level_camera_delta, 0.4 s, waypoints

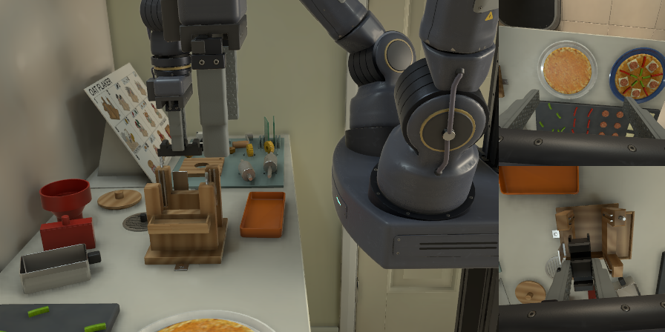R -135 267 873, 0 100 0, -3 0 -100, 25. L -29 124 460, 0 100 0, -4 0 -100, 110. Base. Camera 1304, -1 34 94, 100 4 0

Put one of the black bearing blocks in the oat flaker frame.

R503522438500501500496 L500500500500500500500 B500500500
